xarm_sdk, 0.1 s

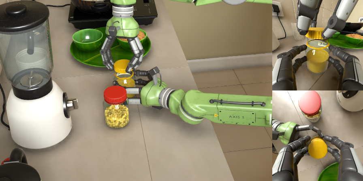R 738 -166 117, 9 23 -97, 92 -39 0, 36, tips 18 -26 147, 18 26 146, -18 33 147, -18 -33 147. L 728 -177 44, 69 -72 -10, -72 -69 0, 58, tips 19 37 146, 18 -37 146, -18 -37 146, -18 38 146. Camera 788 890 786, -7 -81 -58, -99 11 -3
right.set_servo_cartesian([737.8, -166.1, 116.7, -179.8, -14.2, 67.1])
right.set_gripper_position(242)
right.move_thumb(18.4, -26.0, 146.5)
right.move_index(18.4, 25.9, 146.3)
right.move_middle(-18.4, 32.9, 147.2)
right.move_ring(-18.4, -32.8, 147.3)
left.set_servo_cartesian([728.0, -177.3, 44.2, -178.6, -84.0, -47.8])
left.set_gripper_position(393)
left.move_thumb(19.0, 37.0, 146.2)
left.move_index(18.4, -37.2, 146.5)
left.move_middle(-18.4, -37.0, 146.4)
left.move_ring(-18.4, 37.6, 146.4)

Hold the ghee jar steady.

right.set_servo_cartesian([738.0, -166.1, 116.7, -179.8, -14.2, 67.1])
right.set_gripper_position(245)
right.move_thumb(18.4, -26.3, 146.6)
right.move_index(18.4, 26.2, 146.3)
right.move_middle(-18.4, -10.0, 130.2)
right.move_ring(-18.4, 9.2, 130.3)
left.set_servo_cartesian([727.9, -177.4, 43.9, -179.0, -84.0, -47.4])
left.set_gripper_position(293)
left.move_thumb(18.3, 7.8, 137.6)
left.move_index(18.4, 5.2, 130.8)
left.move_middle(-18.4, 6.9, 129.5)
left.move_ring(-18.4, -6.2, 130.5)
